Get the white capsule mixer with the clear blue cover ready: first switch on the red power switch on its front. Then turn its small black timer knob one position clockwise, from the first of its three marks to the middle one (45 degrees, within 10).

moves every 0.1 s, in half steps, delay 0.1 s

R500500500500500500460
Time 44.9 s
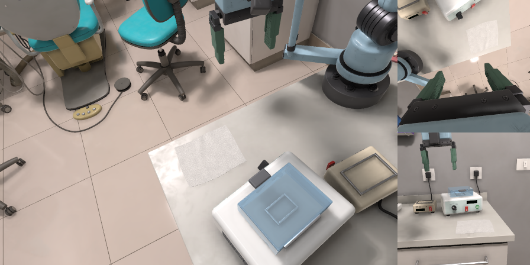C556 R511587354498600496405497470094

R497512490498498499460
R492530476494496500460
R484550459488492497500
R478566446484488496500
R477574437482486497460
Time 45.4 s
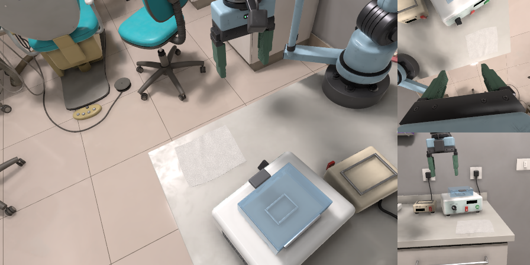C556 R509594349499600490406496467072

R476578435482484497460
R476578435480484496460
R475578437480484496463
R475576437477484498500
R475576437475482497500
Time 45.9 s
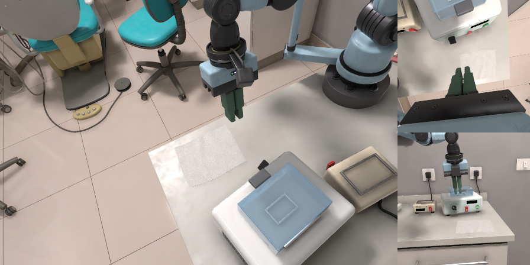C556 R503614332505597475411493455001

R477574437475480497500
R477574437474478496500
R480564447475482497500
R485546462480486496500
R491526479488492497500
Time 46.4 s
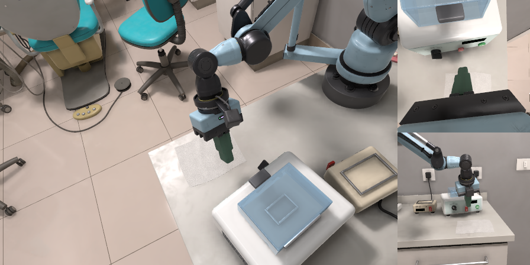C556 R497632317514589456419485443000

hold
hold
hold
R500500500
R504504495
R516520481
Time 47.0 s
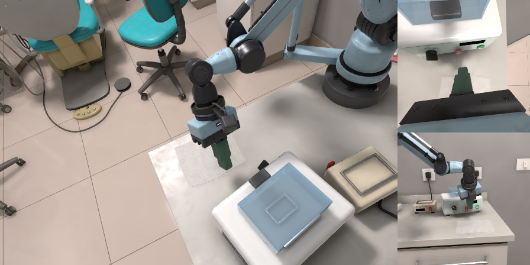C556 R497634316516587453420483442000

R526534467
R528530466
R524518471
R517508479
R511502483
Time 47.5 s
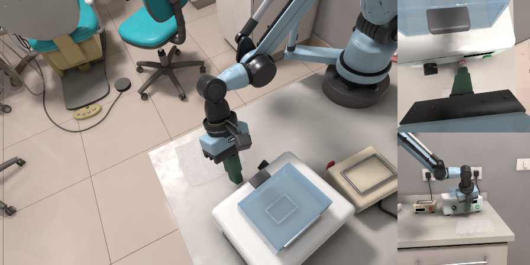C556 R502640309516587454420483442000

hold
hold
R502500501500500500532
R498500510497500501500
R493498523497500503500
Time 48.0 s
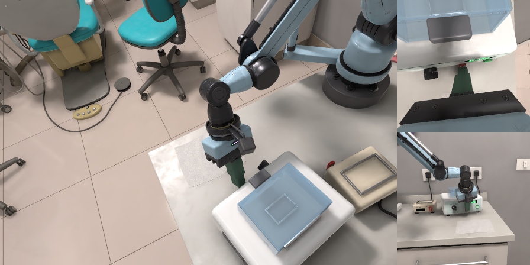C556 R503640307515587454420483442000

R494498536491500512500
R505496543486500520500
R517496543484500526500
R526496538484500526500
R534500528484500526500
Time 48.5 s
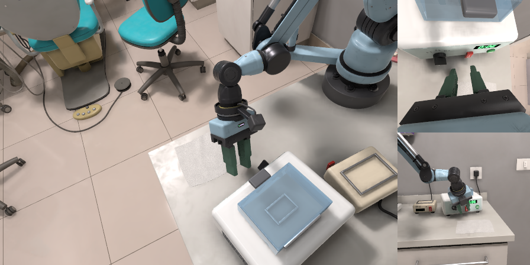C556 R505639317503583445424466444032

R540500518482500525500
R540500503485500522500
R533500492489500517500
R527502487494500510500
R518502486
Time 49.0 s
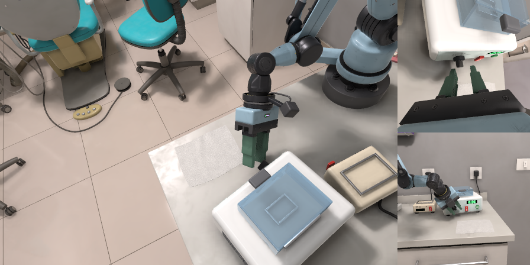C556 R514639319488575434433445450032

R509502488
hold
R500500500
hold
hold
R500500500500500500468
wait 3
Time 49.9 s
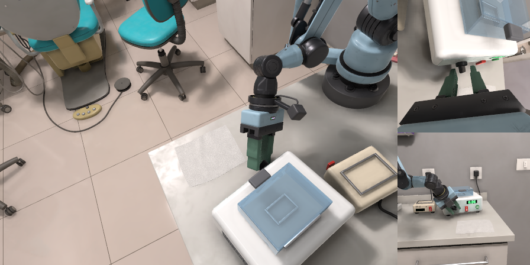C556 R515639317487574434433445451032

hold
hold
hold
hold
R498500499505500493500
R499502502514500480500
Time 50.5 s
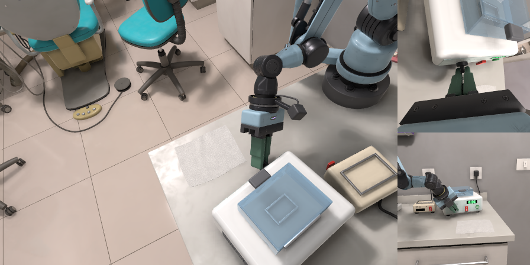C556 R516639317488574434433445450007

R501504503521500469500
R501504503524500466500
R501504503524500466500
R500504504524500466500
R500504504524500466500
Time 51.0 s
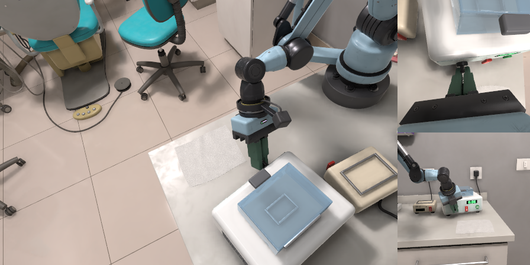C556 R516640317509586449422474443007

R502504505525500465500
R500502504519500473500
R501502503510500485500
R499502502
hold
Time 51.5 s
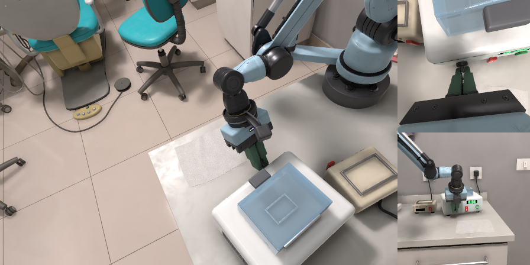C556 R517640318527589463419500441007

hold
R499502502500500500540
R499502502500500500540
R499502502500500500540
R499502502500500500540
R499502502500500500540
R500500500500500500529
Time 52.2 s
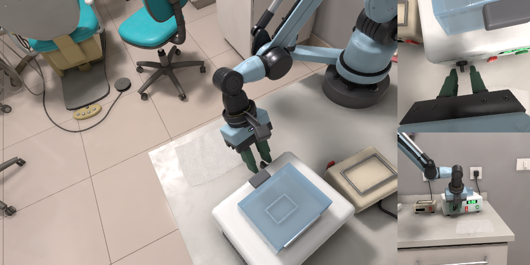C556 R516640318527589463419500441038

R500500500
hold
hold
hold
R495494509
R482484525
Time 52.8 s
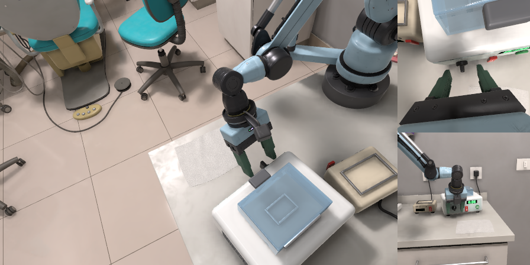C556 R516640318527589463419500441059

R468466543
R460444553
R463434552
R471436540
R484452526
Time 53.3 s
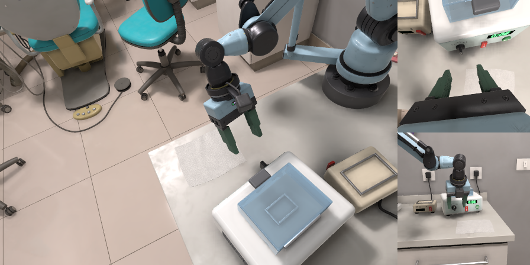C556 R508628329527589463419500441059

hold
R499494502
hold
hold
hold
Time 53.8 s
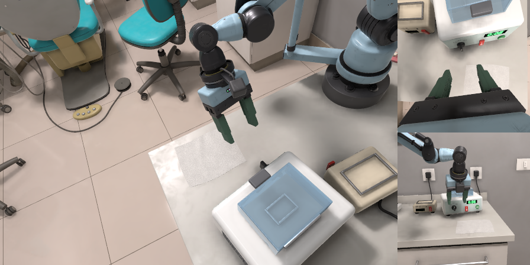C556 R507624331527589463419500441059

hold
hold
hold
hold
hold
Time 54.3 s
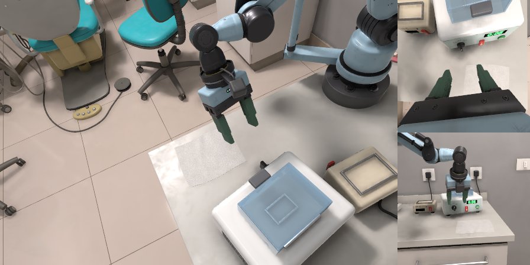C556 R507624331527589463419500441059

done
